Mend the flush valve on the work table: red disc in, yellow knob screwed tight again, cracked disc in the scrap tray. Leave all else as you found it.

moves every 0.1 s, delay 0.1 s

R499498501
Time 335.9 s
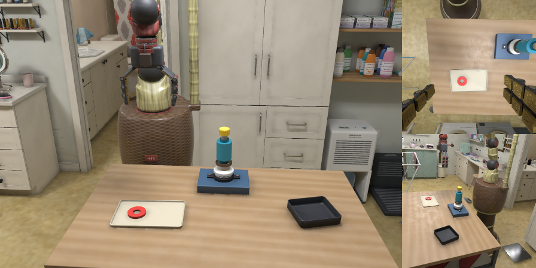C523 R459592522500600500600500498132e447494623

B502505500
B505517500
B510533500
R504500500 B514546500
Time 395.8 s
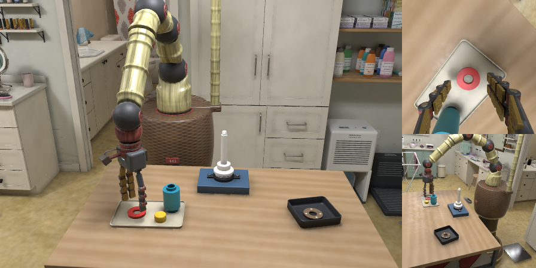C523 R447661494500600500438500578076e457527577

hold
hold
R500499501
hold
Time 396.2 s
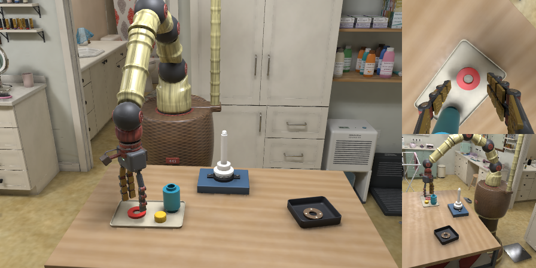C523 R447662494500600500438500578076e457527577

hold
R500503500
R501508500
R501512500
R500512500
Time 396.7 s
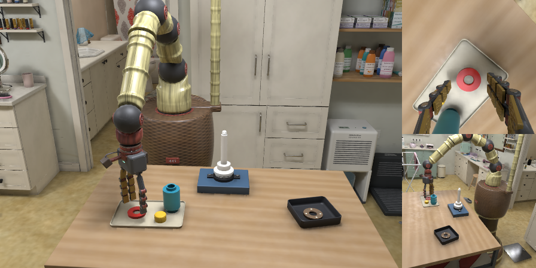C523 R447664494500600500438500578076e457528576

R500511501
R500509502
hold
R499500501
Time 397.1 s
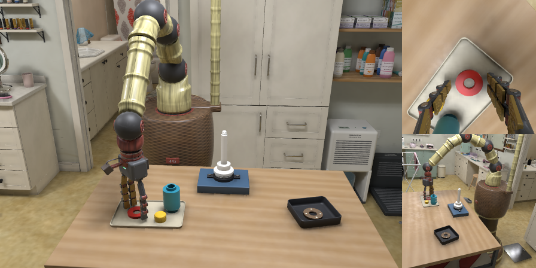C523 R447669494500600500438500578076e457531574

hold
R499498501500500500475
hold
hold
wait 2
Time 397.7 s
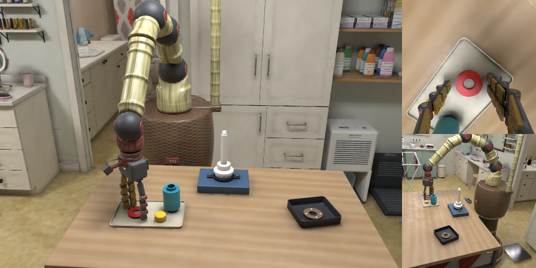C523 R447669494500600500438500578075e457531574

hold
hold
hold
hold
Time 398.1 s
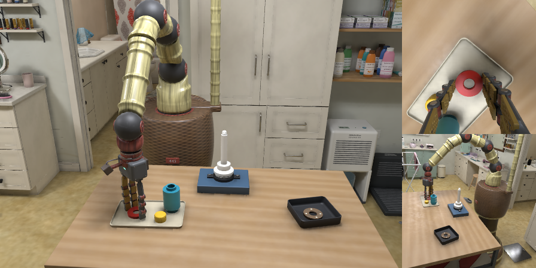C523 R447669494500600500438500578057e457531574

hold
R500499501500500500492
hold
hold
hold
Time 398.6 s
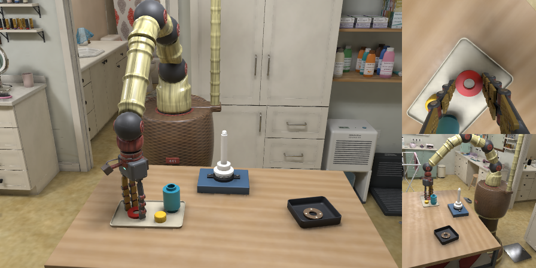C523 R447669494500600500438500578056e457531574

hold
R500499501500500500504
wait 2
R500488501
R501477501500498500500
R504465503499492500500
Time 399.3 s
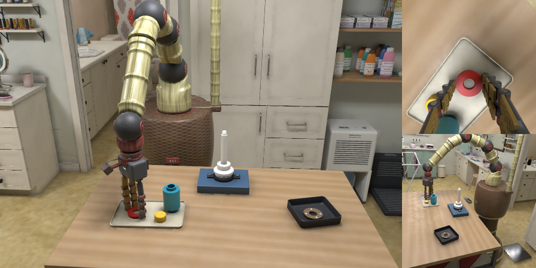C523 R447667494500600500438500578056e457529576

R509462508500486500500
R518460513500482500500
R526460517501481500500
R532462522501483500500
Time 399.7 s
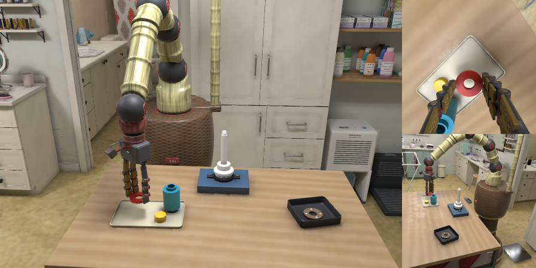C523 R451654496500600499426500567056e459522581

R535464523501485499500
R537466525501486499500
R538468525501487499500
R539470526500489499500
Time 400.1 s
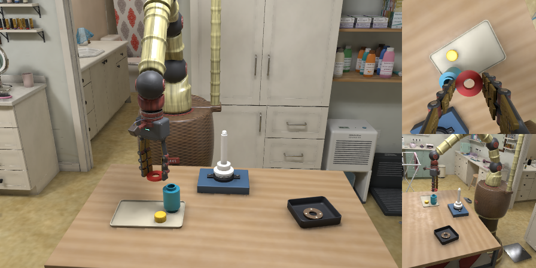C523 R464640505500600500413500549056e466511593

R540472527500490499500
R541473527501490500500
R541473527501490500500
R541474527501491499500
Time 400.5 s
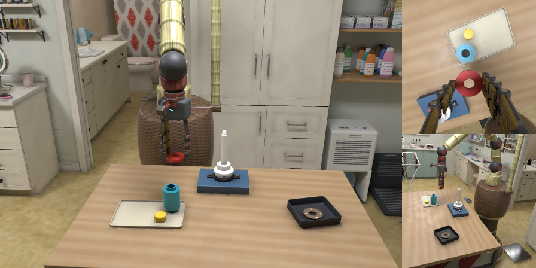C523 R481629515500600499406500535056e472503605

R541475528501492499500
R541476528501491499500
R542477527501491499500
R542478528501490499500
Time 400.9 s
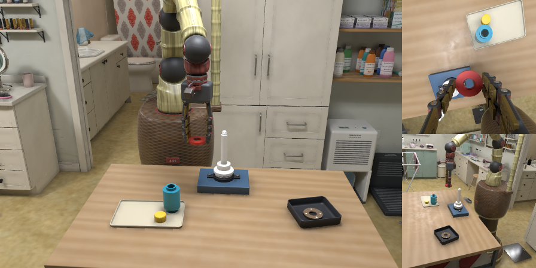C523 R498619526499600499403500523056e477498615

R541481527500488499500
R535486524500487499500
R527494519501487499500
R516501511501488499500
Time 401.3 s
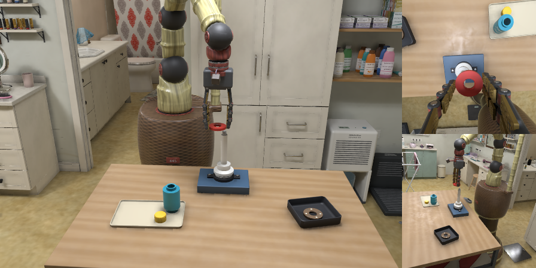C523 R515612537500600499400500505056e481494625

R507507505501491500500
R501506502500495500500
hold
hold
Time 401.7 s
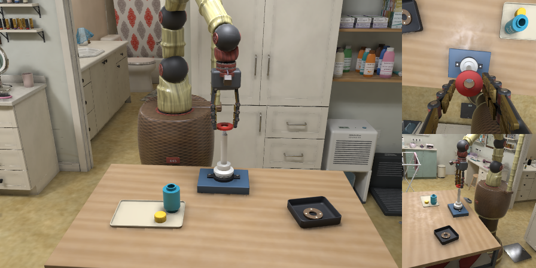C523 R518614539500600500400500494056e482495624

hold
hold
hold
hold
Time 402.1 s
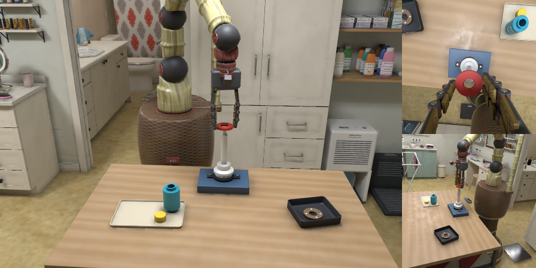C523 R518614539500600500400500494056e482495624

hold
R498498501
hold
hold
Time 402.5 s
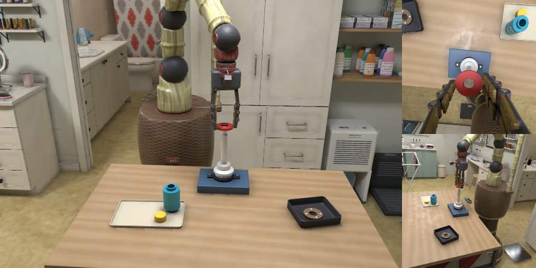C523 R518614539500600500400500494056e482495624

R499498501
hold
R499501501
R499507501
R499512502
R499514501
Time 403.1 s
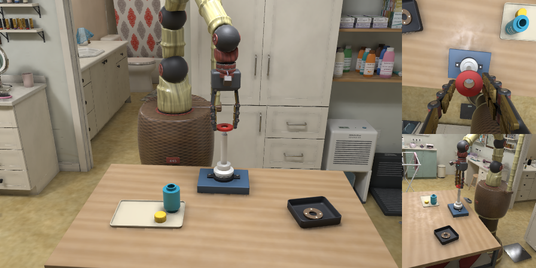C523 R518616539500600500400500494056e482495623

R499516501
R498518502
R499524502
R499531501
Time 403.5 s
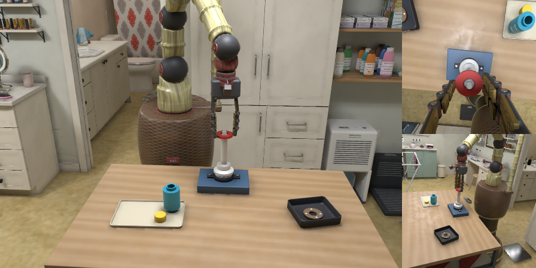C523 R518623539500600500400500494056e483497621

R499539501
R499541501
R499536502
R499527502
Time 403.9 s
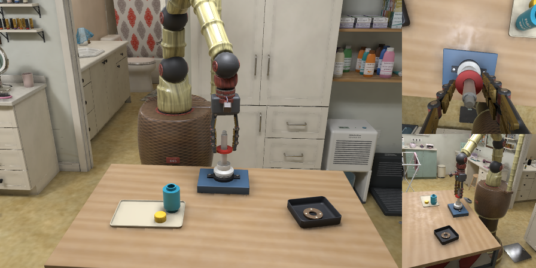C523 R518640539500600500400500494056e487503612

R499519501
R498513501
R498508501
hold
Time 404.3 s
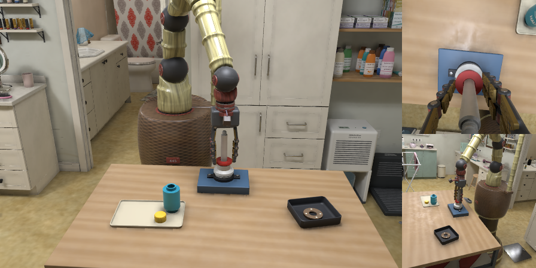C523 R518648539500600500400500494056e488506609

hold
R499499501500500500510
R499498501500500500513
hold
hold
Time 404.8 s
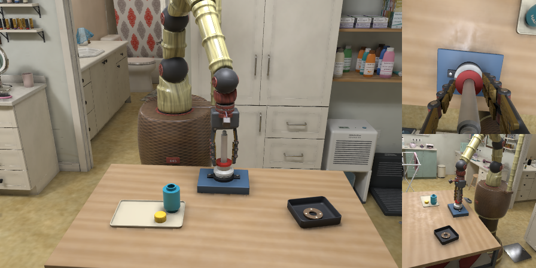C523 R518648539500600500400500494056e488506609

hold
hold
hold
R499496501
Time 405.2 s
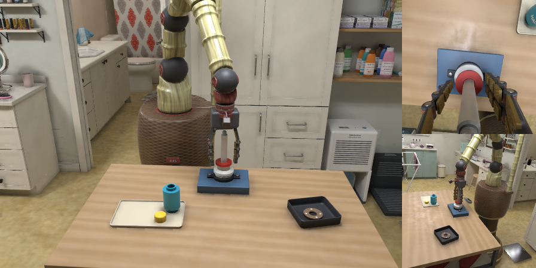C523 R518648539500600500400500494069e488506609

R499487501
R500475501
R500462501
R499454502
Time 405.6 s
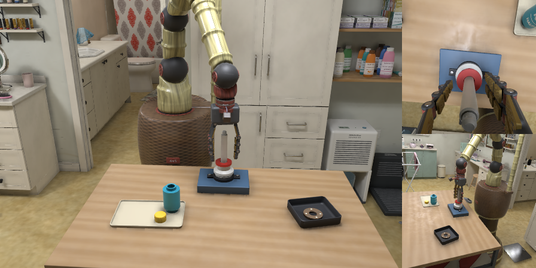C523 R518640539500600500400500494069e487502613

R499451501
R499451500
R499456500
R498461500501501500505
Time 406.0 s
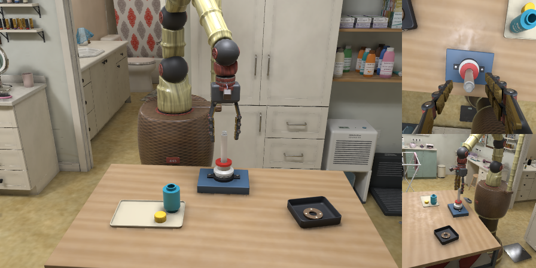C523 R518621539500600499400500494069e483496622

R496472498501503500500
R491483494500505500500
R481495485500506500500
R472502476500507500500
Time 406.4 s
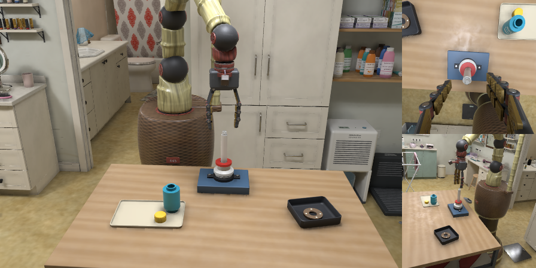C523 R515614536500600500400500500074e481495623

R464509469500507500500
R460514466500506500500
R459517465500505500500
R459519465499505500500
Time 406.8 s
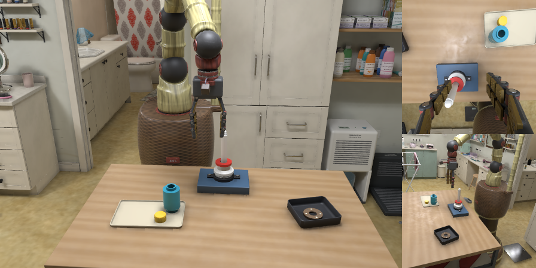C523 R502618524500600501400500508074e479498615

R460520466499505500500
R460522467499506501500
R461525467499507501500
R463528469499507501500
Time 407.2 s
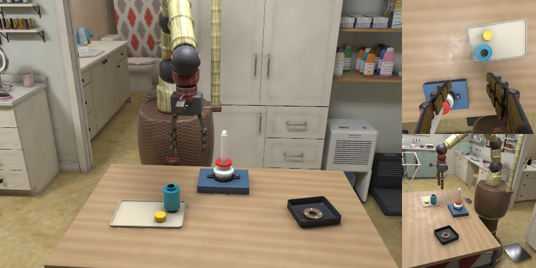C523 R485628508500600501401500517074e474506599

R469530474499508500500
R477530481499509501500
R487527490499507501500
R495521497499504501500
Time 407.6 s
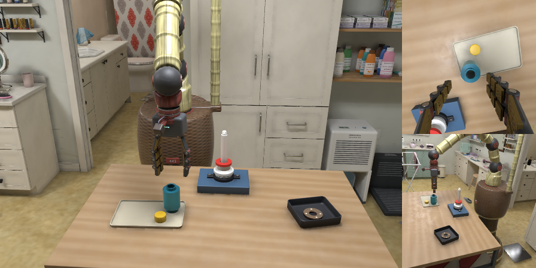C523 R475641499500600501404500527074e470515588

R499511501
hold
R499499501499500500500
hold
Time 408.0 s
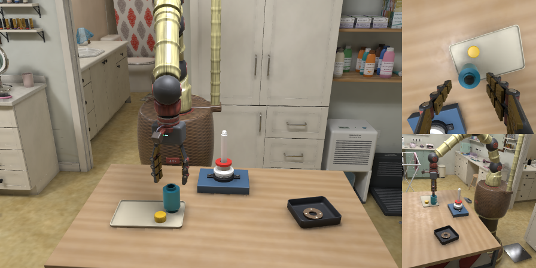C523 R475644499500600500404500529074e470516587

hold
R499505501
R498513501
R498522502
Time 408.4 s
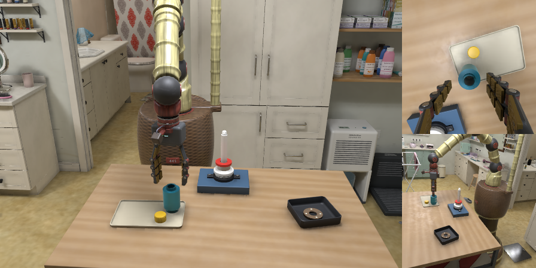C523 R475645499500600500404500529074e470516587

R499525501
R499521501
R499514501
R499506502
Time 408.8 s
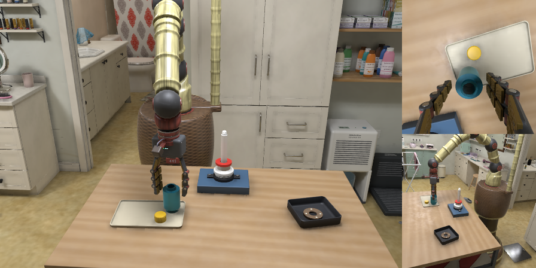C523 R475655499500600500404500529074e470521582

hold
hold
R499498501500500500473
hold
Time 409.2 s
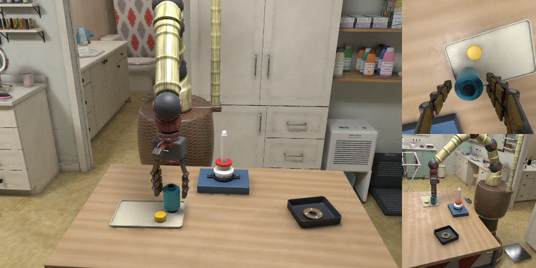C523 R475656500500600500404500529074e471521582

hold
hold
hold
hold
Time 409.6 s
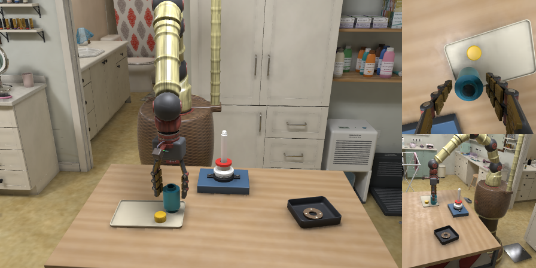C523 R475656499500600500404500529069e471522582

hold
hold
hold
hold
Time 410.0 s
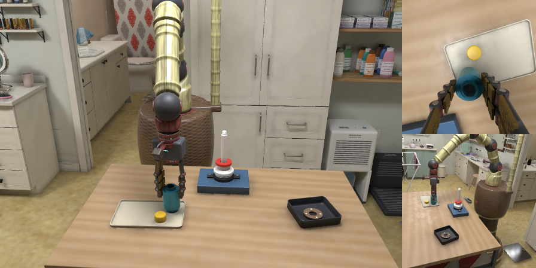C523 R475656499500600500404500529052e471521582

R499499501499500500492
hold
hold
hold
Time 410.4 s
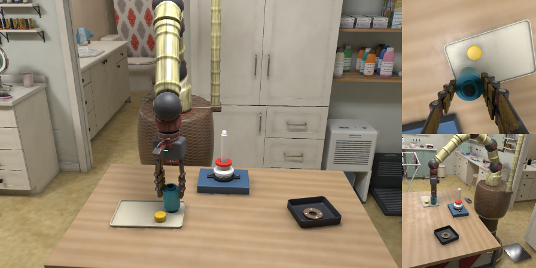C523 R475656500500600500404500529052e471521582

hold
hold
R499487501500500499504
R500475501500499499500
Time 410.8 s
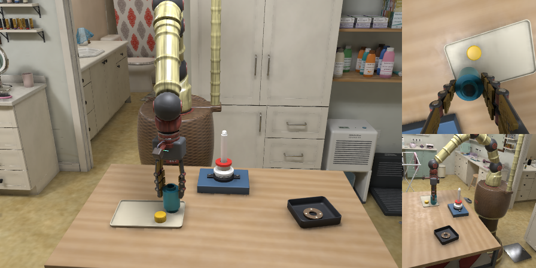C523 R475655500500600500404500529052e470521583

R502458502500497500500
R505450507500494500500
R510445511500493500500
R515447516500493500500
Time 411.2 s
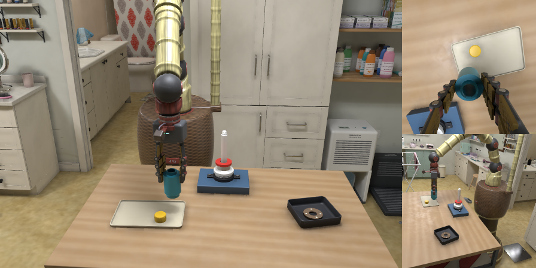C523 R477637501500600499403500522052e471512591

R520451520501493500500
R525453523501493500500
R528458527501493500500
R531462529500494500500
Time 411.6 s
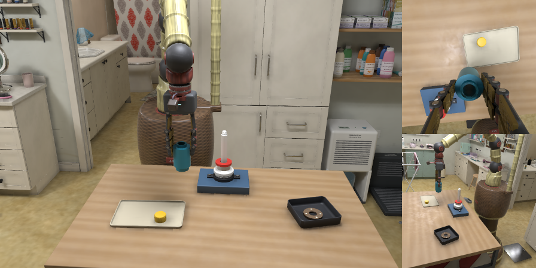C523 R486619510500600499401500513052e474503604

R532465531501494499500
R534467533501495499500
R535469533501495499500
R536472534501495500500
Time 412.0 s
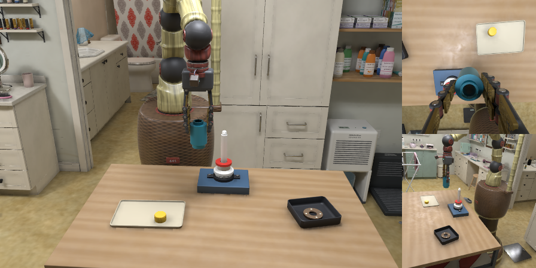C523 R500607523500600499400500506052e477496617

R537475535501495500500
R536479535501495499500
R531486529500495499500
R523494523500495499500
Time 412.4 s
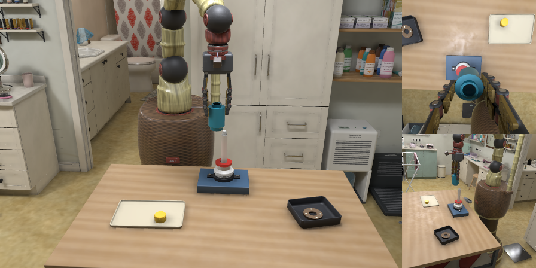C523 R513599534500600500400500500052e479493626

R514503514501496499500
R506508507501497499500
R501507503
R499502502
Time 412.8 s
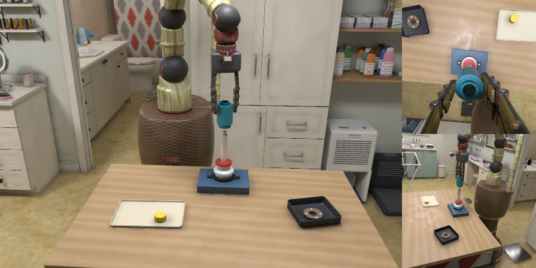C523 R518601539500600500400500494052e480492629

hold
hold
R499498501
R499502500
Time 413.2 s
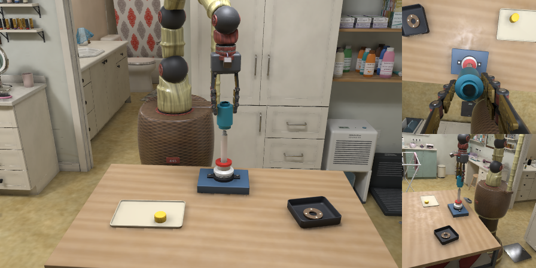C523 R518601539500600500400500494052e480492629

R499507500
R499512501
R499513501
R499514502
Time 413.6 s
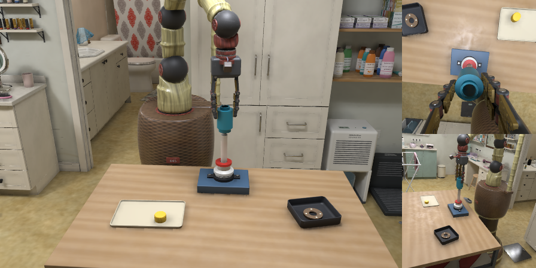C523 R518606539500600500400500494052e480493627

R499516502
R499522502
R499530501
R499536501
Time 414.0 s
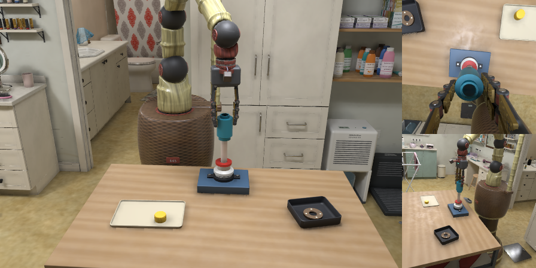C523 R518613539500600500400500494052e481494625

R499539501
R499534502
R499526502
R499517501
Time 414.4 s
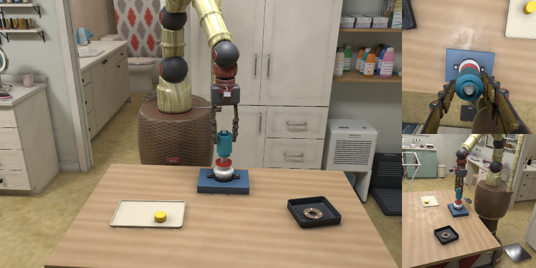C523 R518628539500600500400500494052e484498619

R499512501
R499507501
hold
R499500501
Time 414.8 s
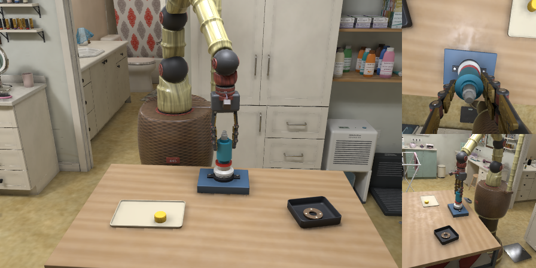C523 R518633539500600500400500494052e485500616

hold
hold
R499499501500500500510
R499498501500500500513
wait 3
